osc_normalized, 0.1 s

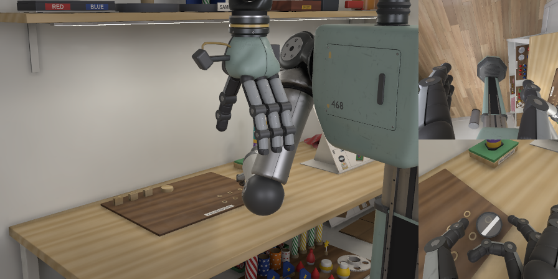R -64 -624 47, -40 -66 -63, -85 52 0, 73, tips 0 -46 145, 23 104 128, 0 44 147, -23 -22 98. L 476 100 448, 0 0 -100, 0 -100 0, 126, tips 0 76 145, 23 -74 147, 0 -74 147, -23 -74 147. Base. Camera 911 734 634, -49 -84 -25, -87 50 0

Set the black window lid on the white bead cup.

[-0.002, -0.007, -0.040, 0.000, 0.000, 0.000, -0.15, 0.000, 0.000, 0.000, 0.000, 0.000, 0.000, 0.000, 0.000, 0.000, 0.000, 0.000, 0.000, 0.000, 0.000, 0.000, 0.000, 0.000, 0.000, -1.00, 0.000, 0.000, 0.000, 0.000, 0.000, 0.000, 0.000, 0.000, 0.000, 0.000, 0.000, 0.000, 0.000, 0.000, 0.000]
